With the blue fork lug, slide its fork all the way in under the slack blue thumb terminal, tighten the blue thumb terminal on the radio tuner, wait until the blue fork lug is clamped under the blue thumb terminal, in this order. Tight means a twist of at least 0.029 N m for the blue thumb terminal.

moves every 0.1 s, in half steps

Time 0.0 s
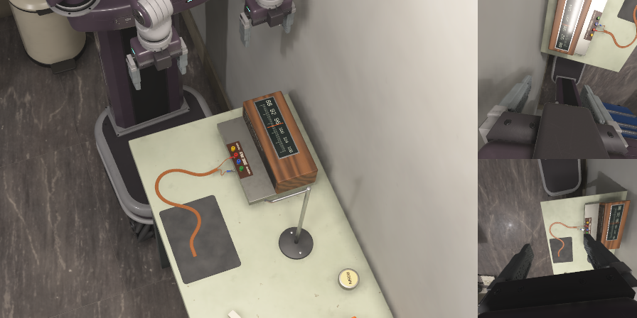C561 R469859497501600500591500541094e435754533 L527871536500600501409500459094e513755570

R498498501500500500460 L498498501500500500466
R502514499504508498460 L494512489501490502500
R507538492512522496460 L485530472503476505500
R511556486518532495489 L480544456505468509500
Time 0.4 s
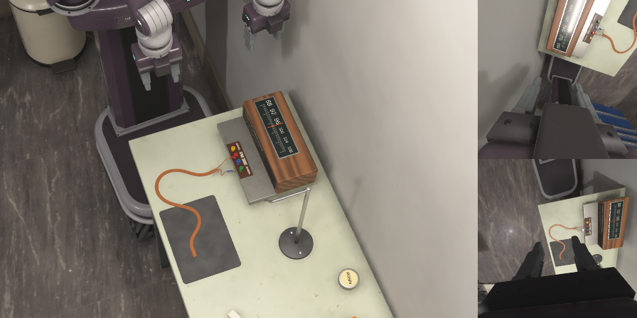C561 R470864496502600505595496531050e437755530 L526875533497600502414499450060e514757565

R511560483520534494500 L480548452503466510500
R512560485520534494500 L480550452503464510500
R513558486519534493500 L479548455502464508500
R511558487519534493500 L477546456503464510500
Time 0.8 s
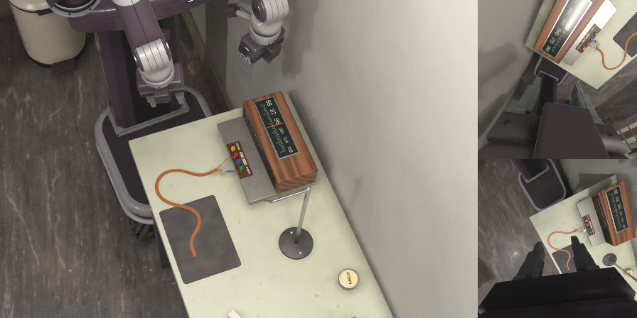C561 R473877492509598518599489506050e444763517 L522886522491599504429496429060e517765550

R511558487519532493500 L477546456503464510500
R511558487519532493500 L478548453503464510500
R512558485519534493500 L480548452500464509500
R514558484518534495500 L480546452500464509500
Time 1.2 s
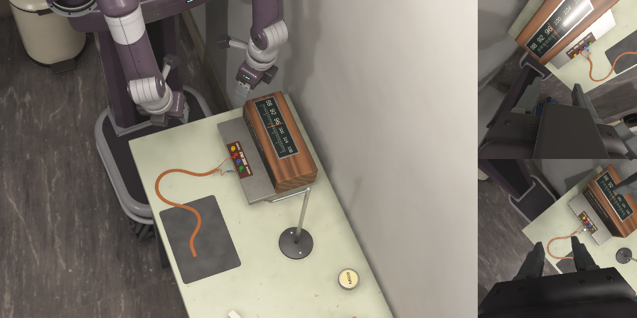C561 R476889489519594529597486481050e447774504 L517896512484599503450495413060e519774539

R515558485518534495500 L478546453503464510500
R513558486517534493500 L478546453503462510500
R512556485519534493500 L479546455503464510500
R514556484519534493500 L480546452500464509500
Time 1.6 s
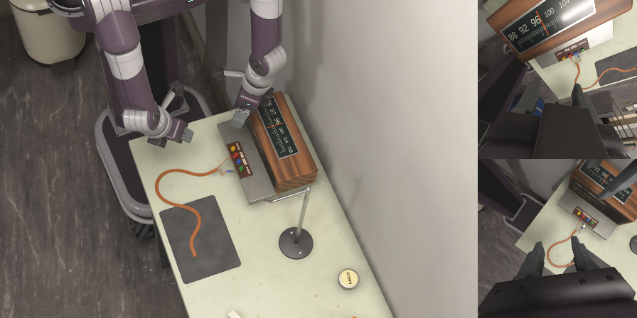C561 R479902485530588536589487456050e448787493 L513907503477597502475496403060e520785530

R516556483517534493500 L480546452500464509500
R514556484517534493500 L480546452503462510500
R514558484519534493500 L480546452503464510500
R516556483519536493500 L480544452502464508500
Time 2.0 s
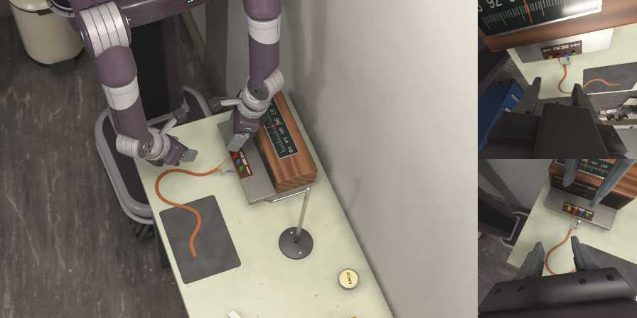C561 R482914481543582539575491435050e447802485 L509917492471596498501498400060e520796523

R516556483517536493500 L480546452500464509500
R515556481517534493500 L481546456500466509500
R515558481518534495500 L485546463502472508500
R511558486513528495500 L492548475500480504500
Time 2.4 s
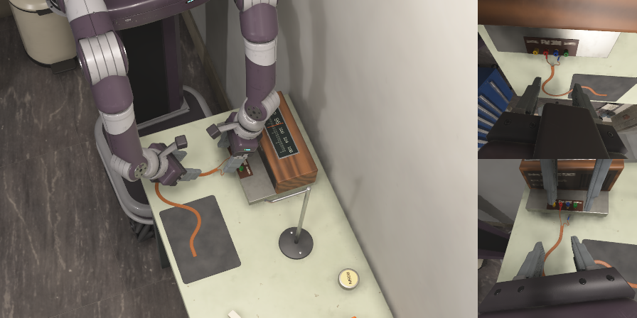C561 R485927477555575538557499418050e445817480 L505927484467594493523501403060e519808518

R506560495507516496500 L496550488
R502546499 L499538498
hold
R501502502
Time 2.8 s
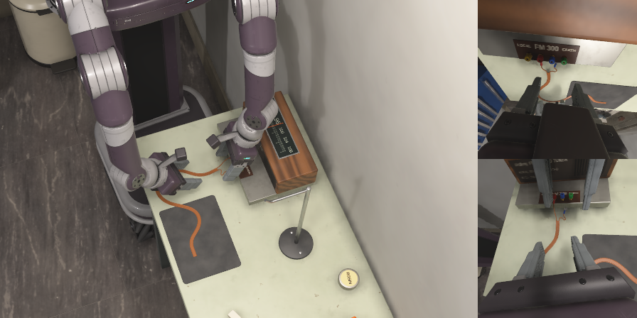C561 R486934476558573537554500416050e444828479 L505933483467594492525500403060e519815516

hold
hold
L501500502
hold
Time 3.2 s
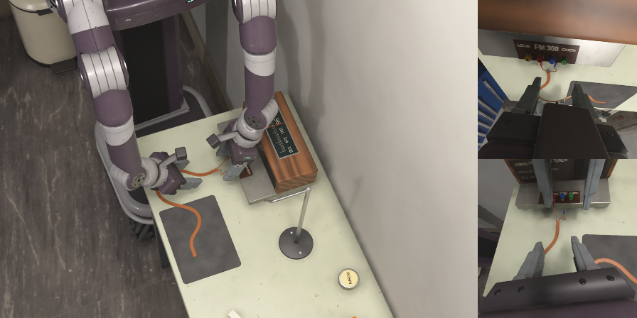C561 R486934476558573537554500416050e444828479 L505934483467594492525500403060e519815516

hold
R499496503
hold
hold
L499498503500500500460
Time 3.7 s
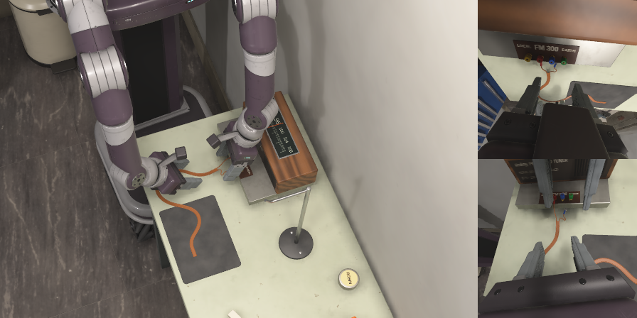C561 R486934477558573537554500416050e444827479 L505933483467594491525500403060e519815516

L498504505500500500460
L497512508500500500460
L497516511500500500482
L497516511
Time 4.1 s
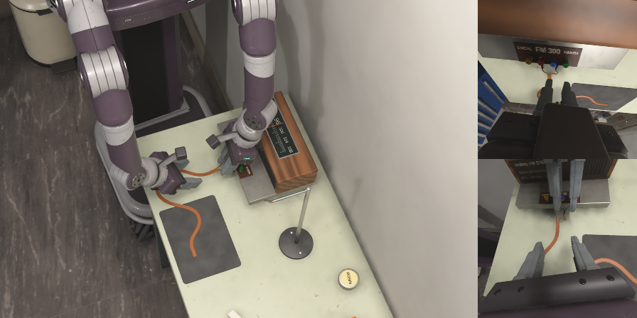C561 R486934477558573537554500416050e444827479 L505936484467594492525500403013e519817516

L497518508
L497520508
L498524505
L499526503
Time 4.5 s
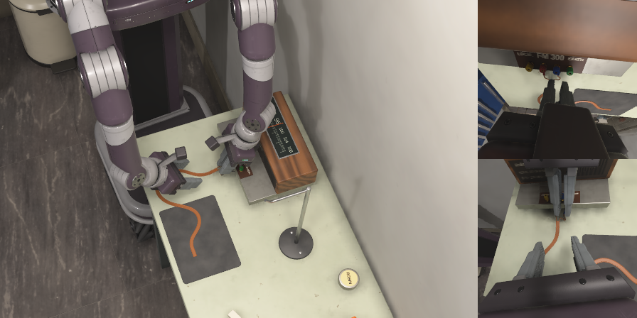C561 R486934477558573537554500416050e444827479 L504940485467594492525500403013e519821516

L501522502
L501514502
hold
hold
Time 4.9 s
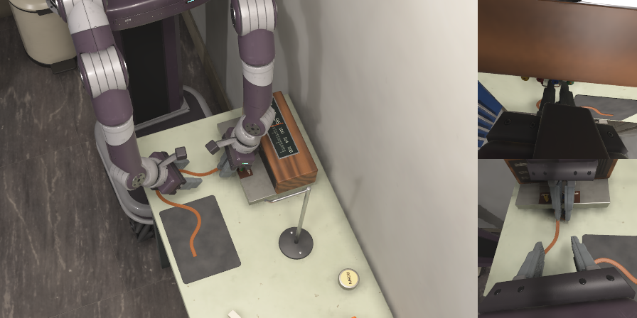C561 R486934476558573537554500416050e444827479 L504944485467594492525500403013e519825516

hold
hold
L499500503500502500487
hold
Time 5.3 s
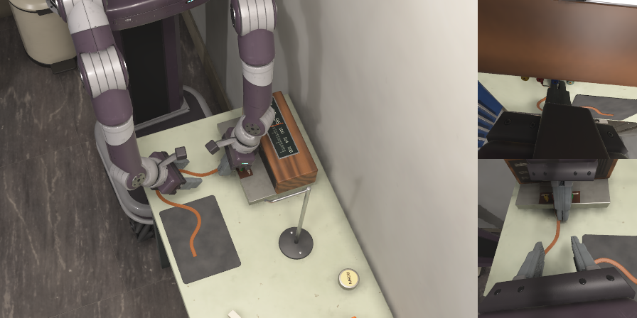C561 R486934477558573537554500416050e444827479 L504944485467594492524500403003e519825516

L501498502
hold
hold
hold
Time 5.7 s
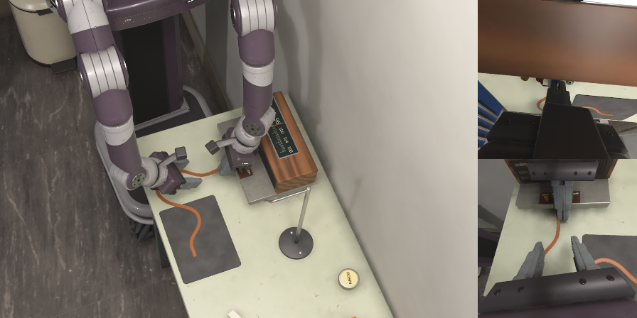C561 R486934477558573537554500416050e444827479 L504944485467594492524500403003e519825516

hold
hold
L500498504
hold
hold
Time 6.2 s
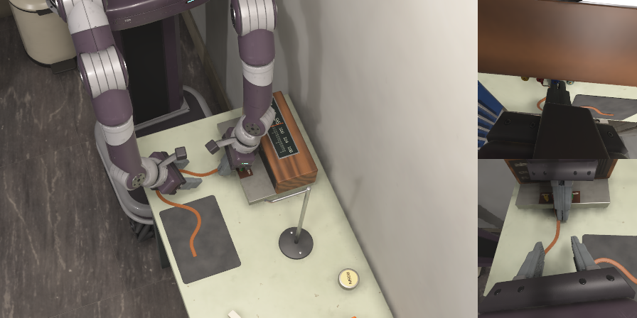C561 R486934476558573537554500416050e444827479 L504944485467594492524500403003e519825516

hold
R513502507500500500490 L500486504
R525504509 L500474504499498503500
R531506513 L500474504501492511500
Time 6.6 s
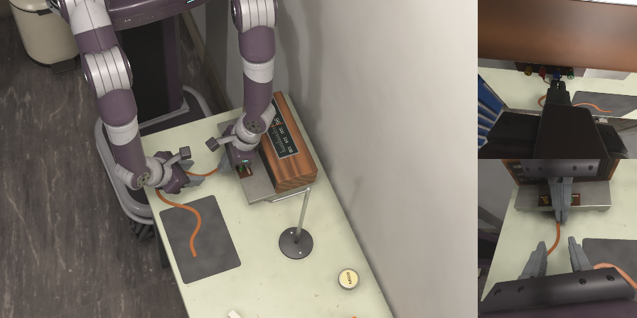C561 R489935478557573537554500416040e446828480 L504941486466594491525500403003e519822516

R531506511 L504482507502486517500
R531508513500502500500 L506488508501484520500
R529506512 L506490508501488515500
R518502509 L504494507500494509500
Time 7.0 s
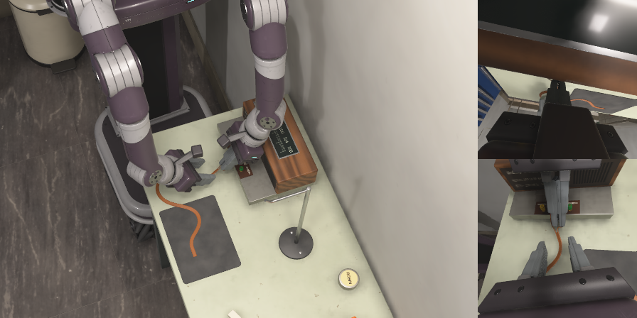C561 R495937480558573537553500415040e450830482 L505939487456589489534505406003e524822518

hold
R498498501
hold
L498498501
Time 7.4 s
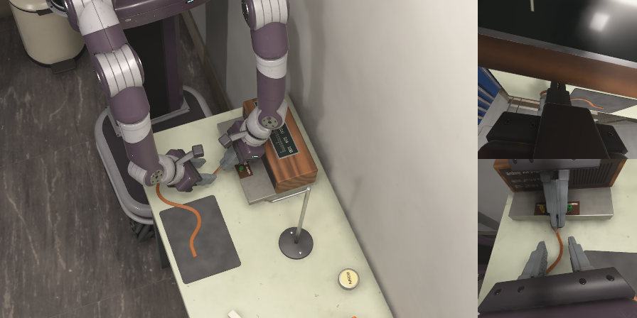C561 R495937480558573536553500415040e451830482 L505939487456589488534505406003e525822518

hold
hold
hold
L502498504
L505498504
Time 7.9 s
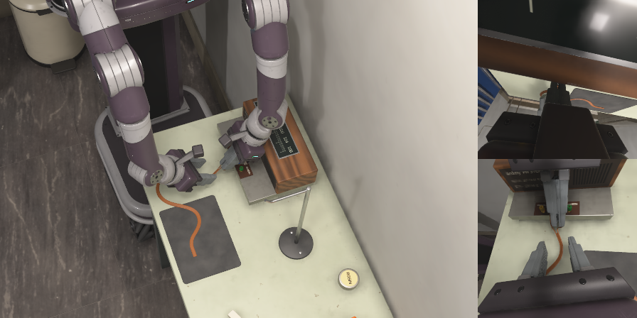C561 R495937480558573536553500415040e451830482 L506939487456589488534505406003e525822518

L505498504
L505498504
hold
hold
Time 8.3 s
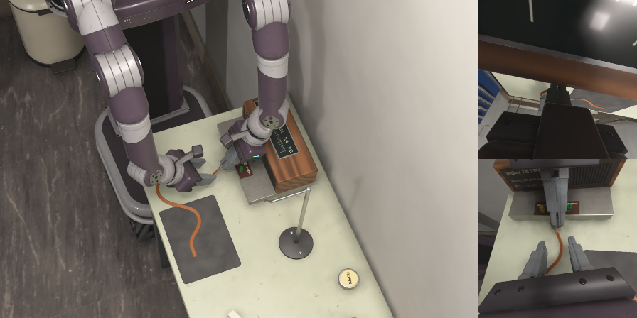C561 R495937480558573536553500415040e451830482 L506939487455589488534505406003e525822518

hold
hold
hold
L505500504
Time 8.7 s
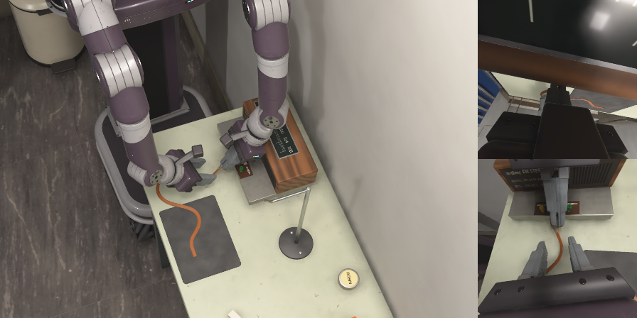C561 R495937480558573536553500415040e451830482 L506938487455589488534505406003e525822518

hold
hold
hold
hold
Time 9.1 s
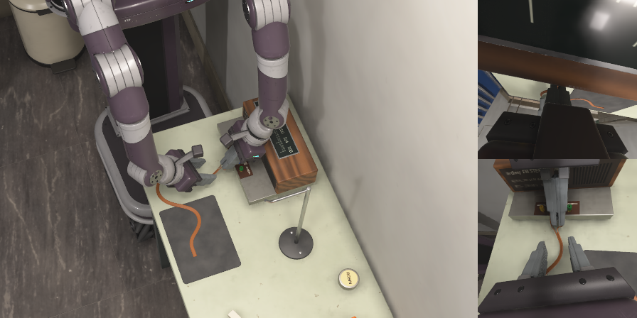C561 R495937480558573536553500415040e451830482 L506939487455589488534505406003e525822518

hold
hold
hold
hold
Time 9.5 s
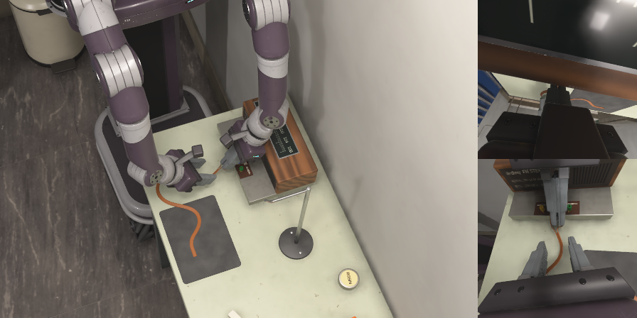C561 R495937480558573536553500415040e451830482 L506939487455589488534505406003e525822518

hold
hold
hold
hold
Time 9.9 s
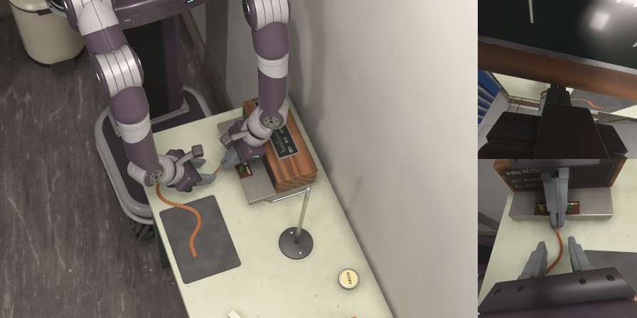C561 R495937480558573536553500415040e451830482 L506939487455589488534505406003e525822518

hold
L505502504
hold
hold
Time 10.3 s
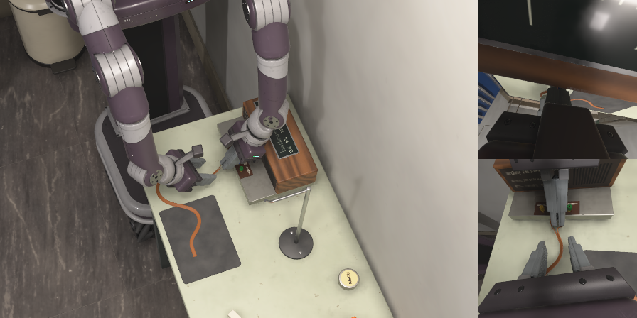C561 R495937480558573536553500415040e451830482 L506939487455589488534505406003e525822518

hold
hold
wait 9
L505502504
hold
